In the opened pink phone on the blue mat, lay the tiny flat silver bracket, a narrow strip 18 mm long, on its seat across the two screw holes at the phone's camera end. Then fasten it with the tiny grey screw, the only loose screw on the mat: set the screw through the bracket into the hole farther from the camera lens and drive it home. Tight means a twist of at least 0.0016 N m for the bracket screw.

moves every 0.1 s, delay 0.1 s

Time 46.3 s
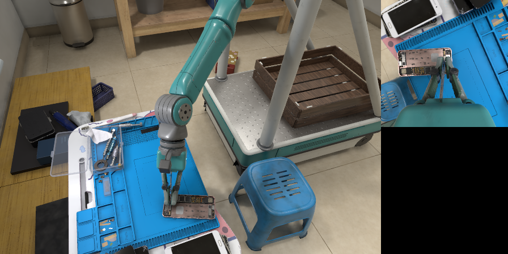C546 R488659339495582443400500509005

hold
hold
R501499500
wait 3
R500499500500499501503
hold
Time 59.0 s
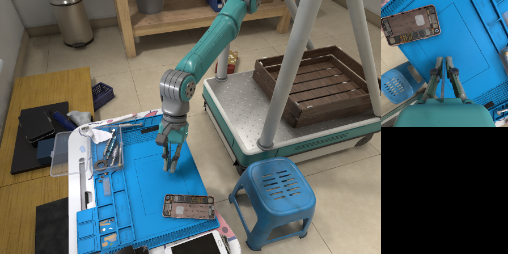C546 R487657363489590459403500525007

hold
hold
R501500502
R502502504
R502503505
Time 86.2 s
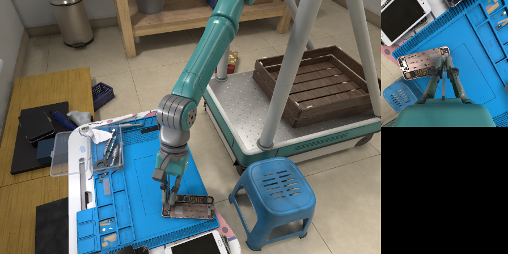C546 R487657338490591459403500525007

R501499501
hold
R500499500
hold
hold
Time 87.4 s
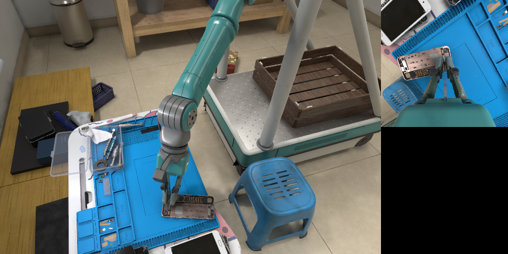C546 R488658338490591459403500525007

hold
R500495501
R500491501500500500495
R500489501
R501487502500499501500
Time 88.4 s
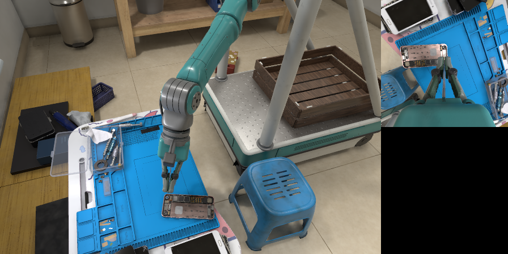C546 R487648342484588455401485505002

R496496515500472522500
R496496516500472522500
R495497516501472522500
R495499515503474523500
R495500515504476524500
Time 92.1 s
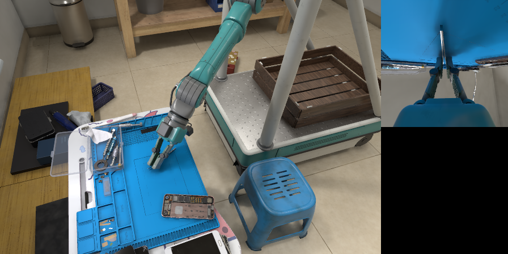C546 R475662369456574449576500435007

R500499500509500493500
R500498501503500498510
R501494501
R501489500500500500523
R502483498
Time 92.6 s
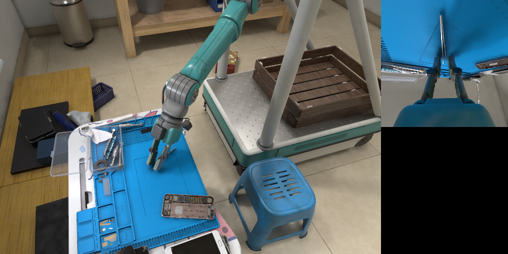C546 R475661369464584459576500435018

R505480494
R513485483500497500500
R521493472499494501500
R526497466499492501500
R529498463499492501500
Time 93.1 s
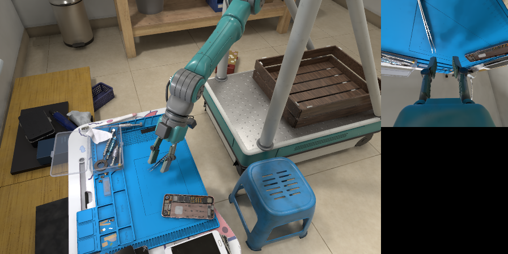C546 R480654362466584457579500438036

R529498462498492501500
R528499464498492500500
R524500467499493500500
R520503470499495500500
R514508476
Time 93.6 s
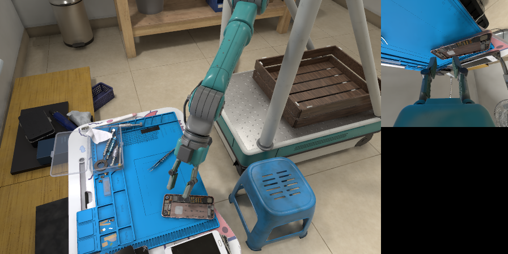C546 R495655342471582451587500450036

R508511483500499500500
R504507491
hold
hold
hold
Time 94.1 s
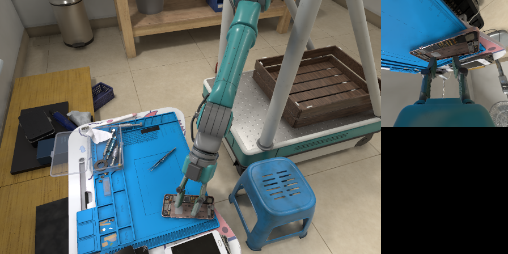C546 R499659334472582450588500452036

R500502501
R500505501
R500504501
R501502501
R501501502
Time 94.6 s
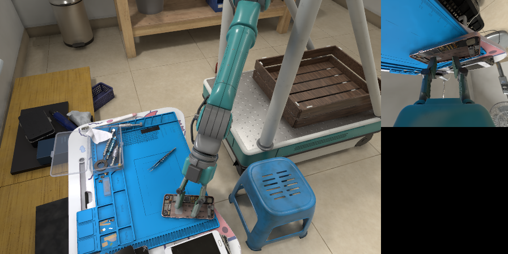C546 R499661334472582450588500452036

R501499503
R502498505
R503499506
R503499507
R503500509
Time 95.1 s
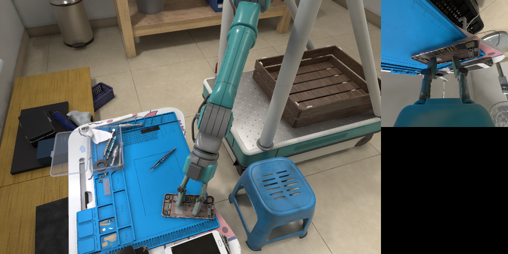C546 R500661335472582450588500452036

R503499509
R504499509
R504499509
R504499509
R503499509
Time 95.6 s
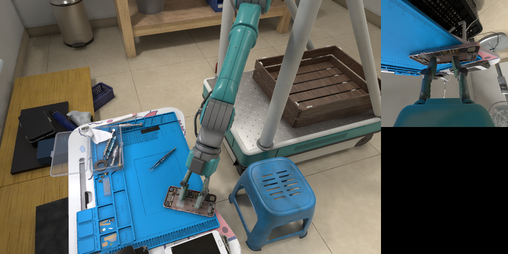C546 R502662340472582450588500452036

R503499509
R503499508
R503499507
R503499506
R502499505
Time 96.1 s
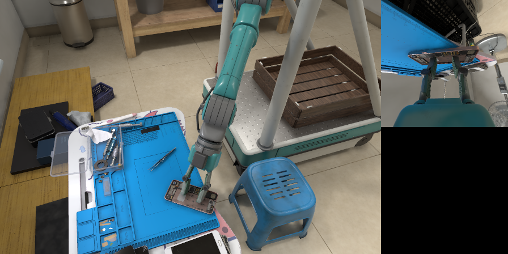C546 R503662344472582450588500452036

hold
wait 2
R501499502
R502499504
R502499505
R502499504
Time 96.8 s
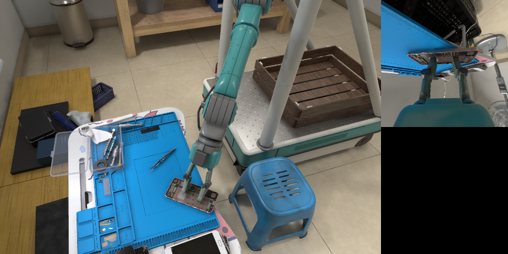C546 R504662346472582450588500452036

R502499504
R502499504
R501497502
R500494500
R498484501
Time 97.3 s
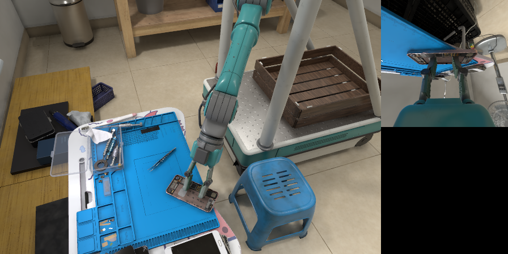C546 R504661347472582450588500452036

R494475505500501500491
R487477517499506501500
R479484530498512501500
R475490539498516502500
R472492541498517502500
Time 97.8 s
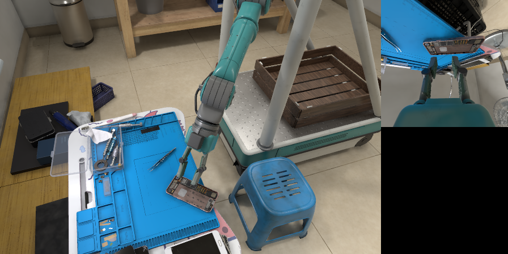C546 R498652354468581452583500445028

R471493543498516502500
R471492543498516503500
R472492542499517503500
R471493542499517502500
R470495540499516502500
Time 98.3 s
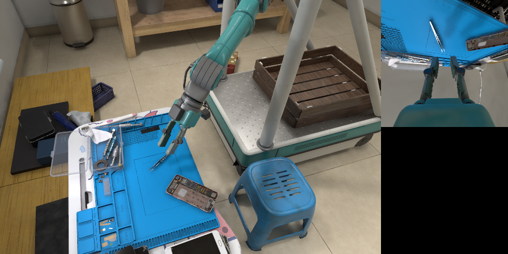C546 R483648377451578461563500422027

R470497537499516501500
R469500533500516500500
R469503531501515499500
R468505529501515498500
R468505528501515498500
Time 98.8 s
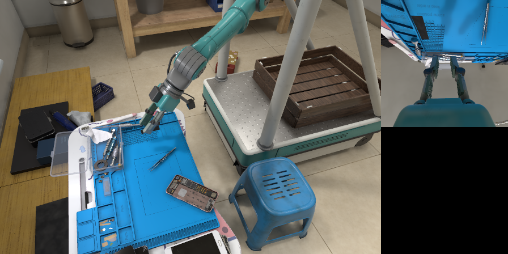C546 R466648396442578476538499407027

R468505528502514498500
R471504526501513498500
R482502516501509499500
hold
hold
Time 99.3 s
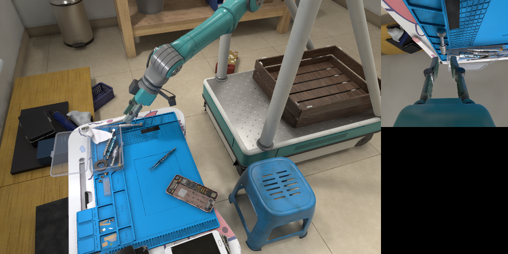C546 R451651409442581491515500401027

R500498500500500500500
R500498500
R501500500500500500497
R503507500499498502500
R503513501499497503500
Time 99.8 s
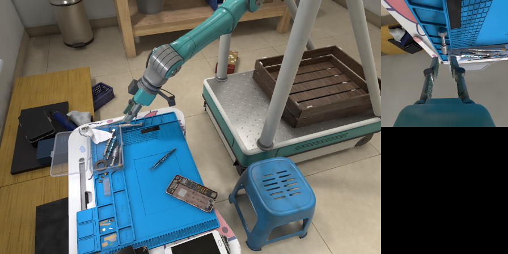C546 R451652409442581492514500401027

R502514501500498502500
R499510500500499501500
R497507500
R496506500
R496505500
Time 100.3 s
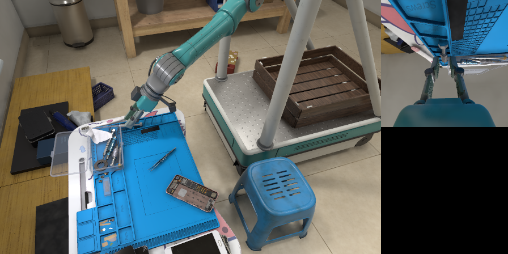C546 R450658409440579490517500401024

R497504500
R498503500
hold
hold
R501498500500500500488
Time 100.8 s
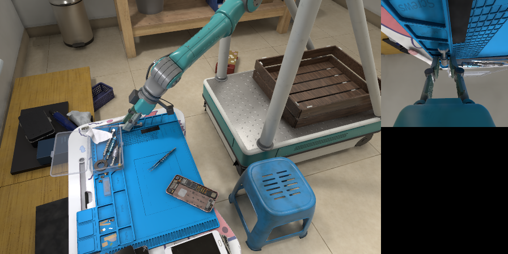C546 R449661409440579489517500401024

hold
hold
hold
hold
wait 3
R504494502
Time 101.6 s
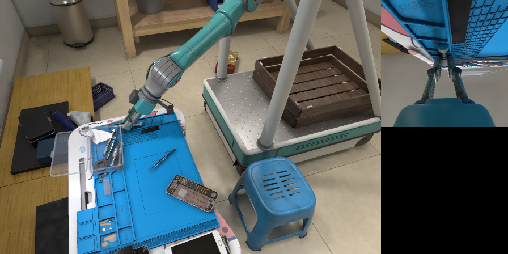C546 R449661409440579490517500401015

R509488503
R513483503497502500500
R516480504493505499500
R517478503489509499500
R517478501486512498500
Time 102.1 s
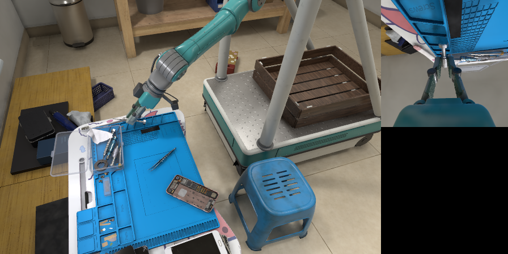C546 R454654410440579488514495401015

R517485497481515496500
R516492494476518493500
R515496493473519492500
R515496493472520492500
R514495493473520492500
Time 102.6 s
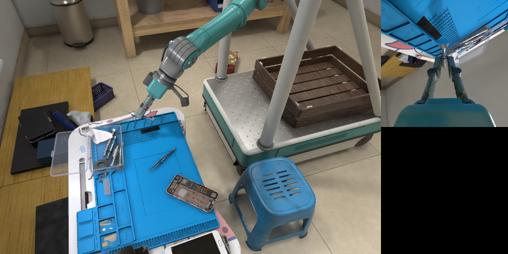C546 R462648408442577476482459411015

R514495492473519491500
R515495489474517487500
R516495487474514483500
R515495486474513482500
R515496487474514482500
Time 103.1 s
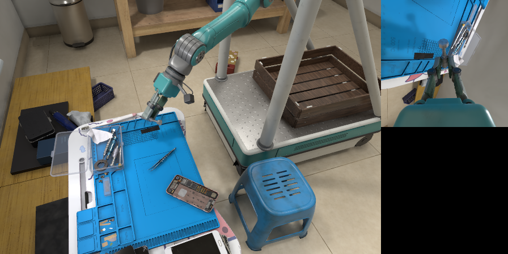C546 R470646403447573457444432452015

R514497489474514482500
R512498491475513481500
R506499493478512478500
R501501494480512475500
R498503496482512474500
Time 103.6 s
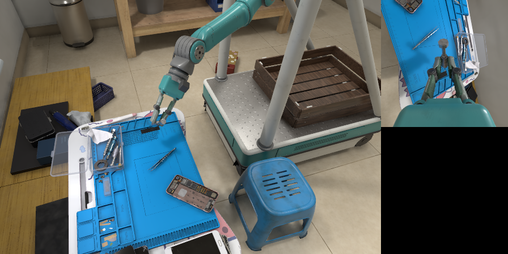C546 R476645397460566437415448500015

R497504498482512474500
R497506499483511476500
R497507500486509479500
R498507500492505488500
R500507499
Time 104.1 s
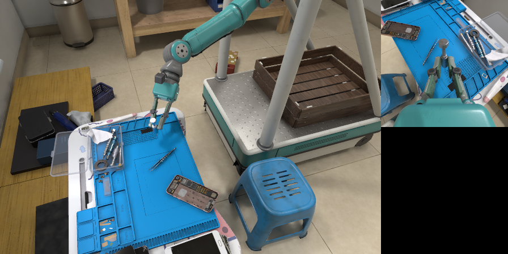C546 R475648396474559423404496529015

R502508499
R502507500500500500500
R501504501
hold
hold
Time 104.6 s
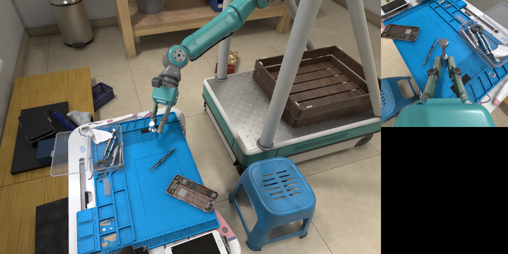C546 R475652395475558422405500531015

R502499504504500499500
R503498507508500498500
R503498508510500497500
R503497507510500497500
R502497507509500497500
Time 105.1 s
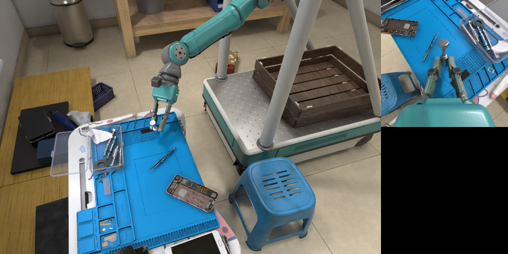C546 R475652397477565428405500531015

R502498507509500497500
R501499505
hold
R500499501500500500500
hold
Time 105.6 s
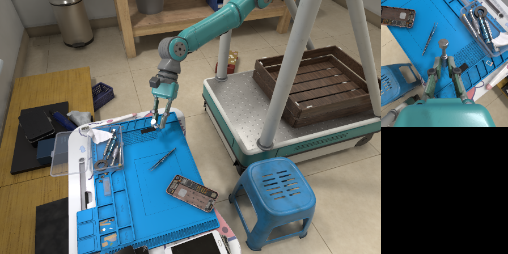C546 R476652400480574436405500531015

R501498501500499500500
R504494505500496500500
R506491510500491500500
R506494511500484500500
R505498508500478500500
R505500507500475500500
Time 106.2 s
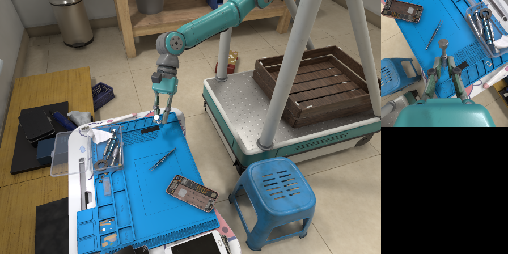C546 R478649403486575435402500521015

R505500507500475500500
R505500508500477500500
R504501508500480500500
R501503509500487499500
R498503509501495500500
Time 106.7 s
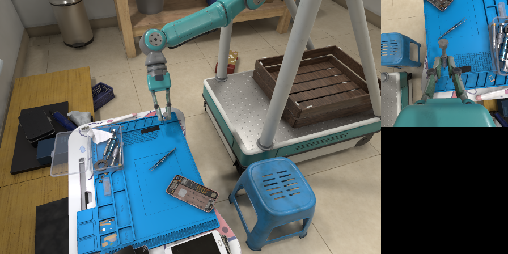C546 R480650408517574435403499474015

R498502509505500502500
R499500507509501503500
R499498504511500503500
R500497503512500503500
R500496503512500504500
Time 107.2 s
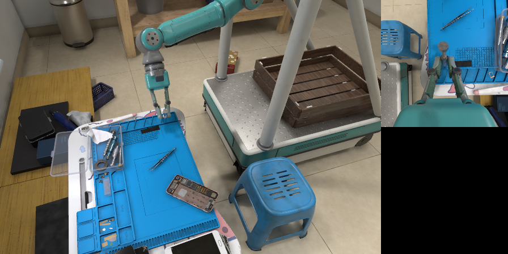C546 R479651411517581444405500470015

R500497502511500504500
R499497502511500503500
R499497503511500503500
R500497503511500504500
R501498502510500503500
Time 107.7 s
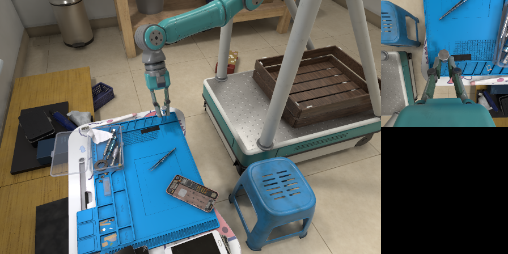C546 R479650412512591461404500470015

R500498501506500502500
R500499501
hold
hold
R500499501505500502500
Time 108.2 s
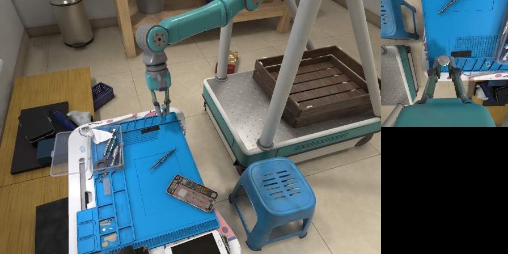C546 R479650413509596472404500470015

R500498502511500503500
R501498501513500504500
R501499501512500504500
R501499501512500504500
R500499502512500503500
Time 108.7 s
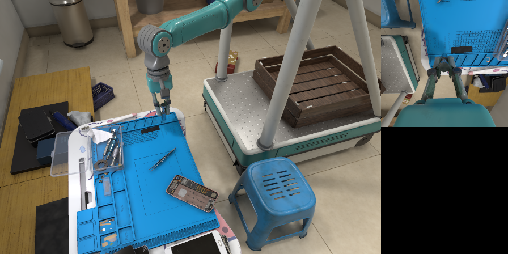C546 R479649413503600491404500471015

R500498501508500502500
R501498499503500501490
R501497498
R501497497
R502498495
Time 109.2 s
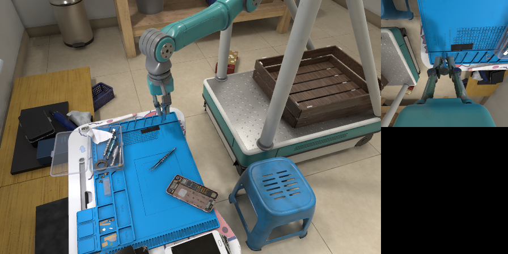C546 R479649413500600501404500470015

R502500494
R502501496
R501501498
R501500500499500500500
R501500500
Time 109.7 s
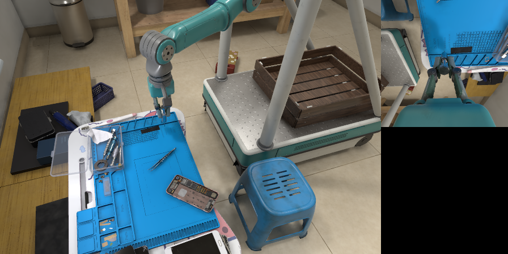C546 R479649411500600501404500470014

hold
hold
R500499503
R500497505
R499497506
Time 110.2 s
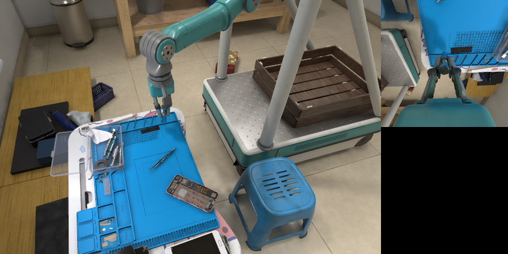C546 R479649411500600500404500470014

R498498506
R498499506
R499498505
hold
R500499504
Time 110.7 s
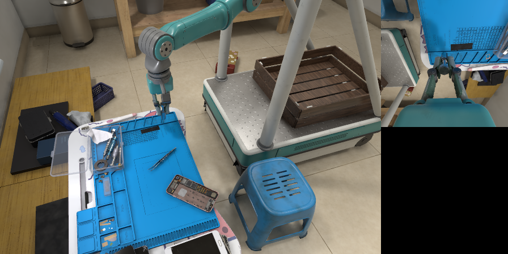C546 R478649414500600499404500471014

hold
hold
R501499499
R502499496
R503499493
